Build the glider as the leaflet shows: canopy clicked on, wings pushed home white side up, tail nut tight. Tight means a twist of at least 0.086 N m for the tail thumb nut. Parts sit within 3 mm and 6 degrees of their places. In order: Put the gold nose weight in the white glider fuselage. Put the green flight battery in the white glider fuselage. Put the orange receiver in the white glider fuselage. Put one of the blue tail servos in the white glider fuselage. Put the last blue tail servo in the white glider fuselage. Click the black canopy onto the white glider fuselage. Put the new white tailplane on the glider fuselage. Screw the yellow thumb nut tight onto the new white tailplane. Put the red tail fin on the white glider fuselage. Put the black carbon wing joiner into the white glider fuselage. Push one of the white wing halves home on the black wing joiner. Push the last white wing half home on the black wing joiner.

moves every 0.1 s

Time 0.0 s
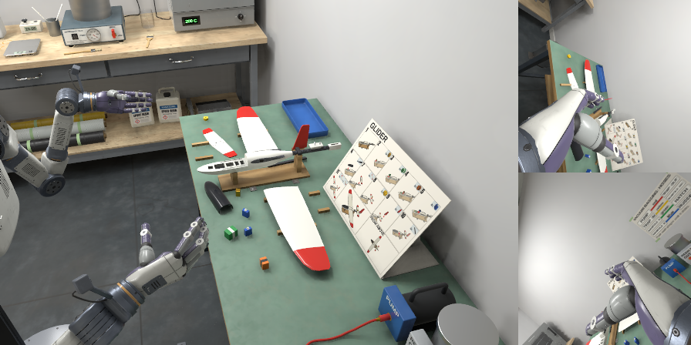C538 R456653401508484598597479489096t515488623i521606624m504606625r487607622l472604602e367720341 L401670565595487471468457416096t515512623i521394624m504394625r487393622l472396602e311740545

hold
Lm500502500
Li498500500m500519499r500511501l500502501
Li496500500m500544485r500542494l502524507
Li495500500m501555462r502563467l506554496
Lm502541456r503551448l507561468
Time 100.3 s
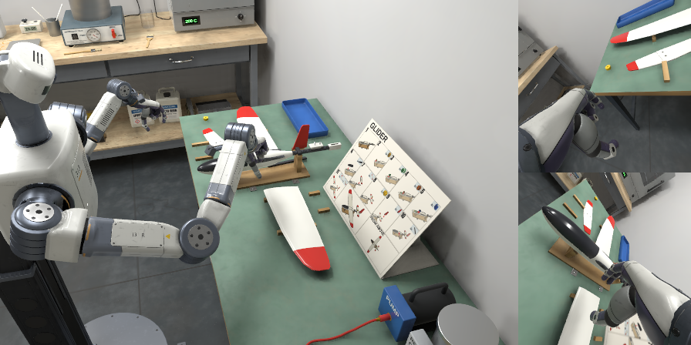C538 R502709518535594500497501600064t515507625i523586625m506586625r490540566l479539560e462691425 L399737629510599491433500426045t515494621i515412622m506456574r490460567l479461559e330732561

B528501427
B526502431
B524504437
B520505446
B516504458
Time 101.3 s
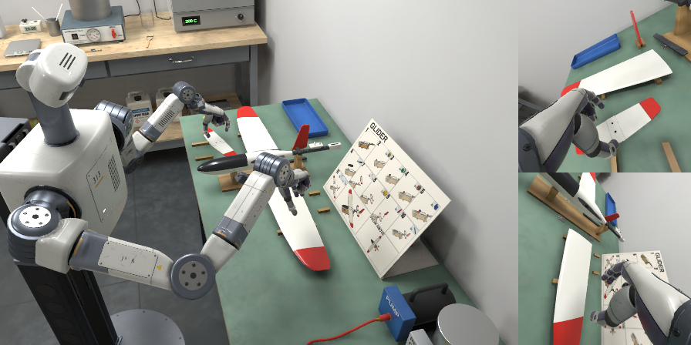C538 R526709480533594491524501597064t515507625i523586625m506586625r490540566l479539560e463691399 L457737615507599488416500446045t515494621i515412622m506456574r490460567l479461559e378732567

hold
hold
R500502500 L500503499
R499505500 L499506499
R499517500 L499509499
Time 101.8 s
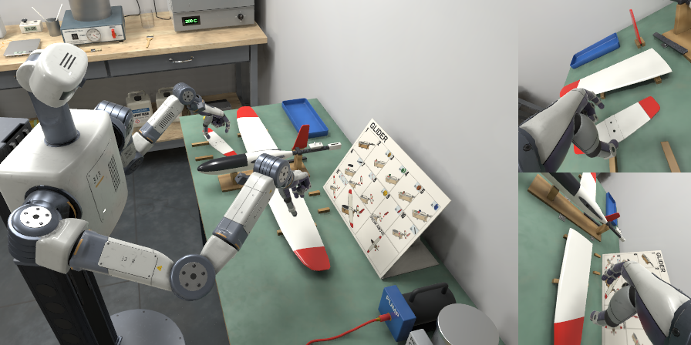C538 R526710480533594491524501597064t515507625i523586625m506586625r490540566l479539560e462691399 L457738615507599488416500446045t515494621i515412622m506456574r490460567l479461559e377733566

R500527499 L500509500
R501526499 L500507500
R501517500
R499508501
hold
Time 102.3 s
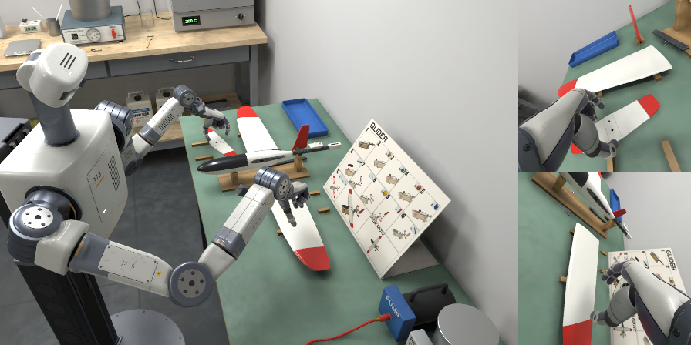C538 R526721480533594491524501597064t515507625i523586625m506586625r490540566l479539560e460697398 L457741615507599488416500446045t515494621i515412622m506456574r490460567l479461559e377734565

hold
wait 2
L500504500
L499508500
L499512500500499500500
L500514500
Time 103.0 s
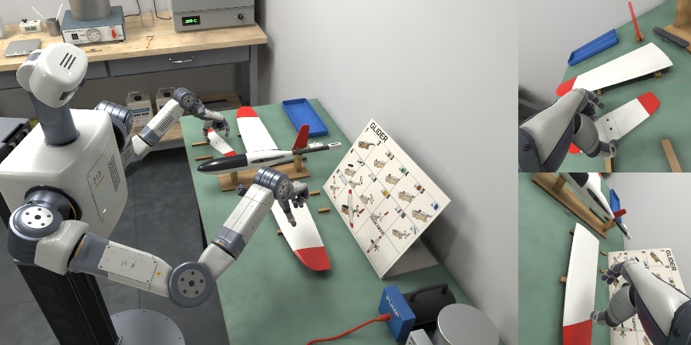C538 R526721480533594491524501597064t515507625i523586625m506586625r490540566l479539560e460697398 L457744615507599488416500446045t515494621i515412622m506456574r490460567l479461559e376734564

L501513499
L501511499t500498498i500504494
L500508500t500494491i500505492
L500508500i500504492
L500509501t500495492i500504493
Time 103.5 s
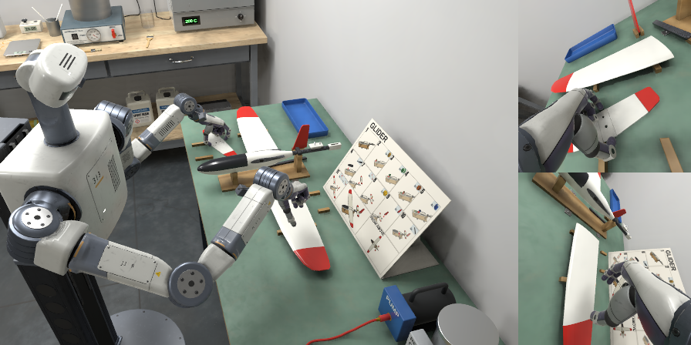C538 R526720480533594491524501597064t515507625i523586625m506586625r490540566l479539560e460697398 L457749614507599488416500446038t515489614i515418614m506456574r490460567l479461559e376736561

L500507501500500499500t501495493i501504493
L500505500t500498499i500501500
Lt499495501i500504502m500501499r500500498
Lm500501497r500500497l500500498
Lt499495499i500505499
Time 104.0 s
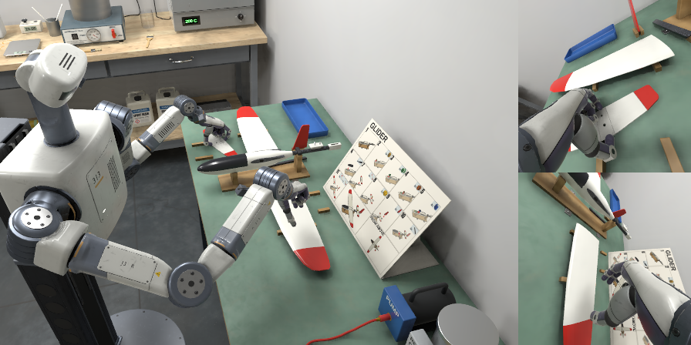C538 R526720480533594491524501597064t515507625i523586625m506586625r490540566l479539560e460697398 L457750614508599489416501446034t516487610i515419612m506456574r490460566l479461559e375736560

Lm500500497r500500497
hold
hold
L500500501
L500496501l500499499
L500492501
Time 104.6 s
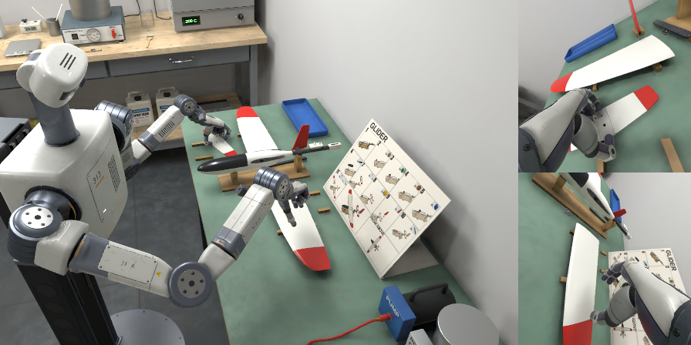C538 R526721480533594491524501597064t515507625i523586625m506586625r490540566l479539560e460697398 L457749615508599488416500446033t515486610i515420611m506457570r490460562l479461557e375736561

L500488500t501495499i501506499m500500499r500499499
R500500499 L500485499
L500484499t501493499i501507499m500500498r500499499l501500499
L500485500
L500488500t500492499i501509499m500499498r500500498l500500498
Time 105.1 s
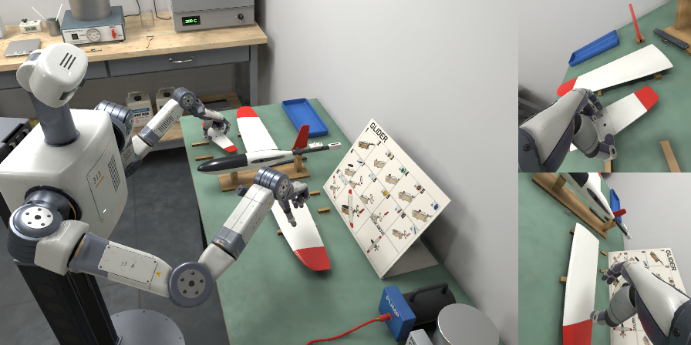C538 R526721480533594491524501597064t515507625i523586625m506586625r490540566l479539560e460697398 L457741614508599488416501446033t516486610i515420611m506457568r490459561l479460555e376734564

L500493500
Lt500490499i501510498m500499498
hold
Lt500488498i502512497r499499498l500499499
hold
